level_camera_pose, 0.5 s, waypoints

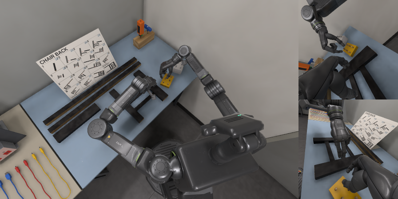R 167 842 577, 0 94 -34, -100 0 -1, 11, tips 15 28 124, 15 65 125, 6 44 74, -10 40 66, -21 39 60. L 52 854 486, -12 99 12, -71 0 -71, 76, tips 15 -1 124, 24 -92 125, 6 -92 125, -10 -41 66, -22 -39 59. Base. Camera 930, 6 90 43, 100 -7 0
R542710394500594466400500499011t500500500i500500500m500500500r500500500l500500500 L513713372488599512429500429076t500500500i500500500m500500500r500500500l500500500 B500500500

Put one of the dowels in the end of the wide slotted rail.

R542724394500594466400500499011m500499500r499500500l500499500 L513713372488599512430500429076r500500499
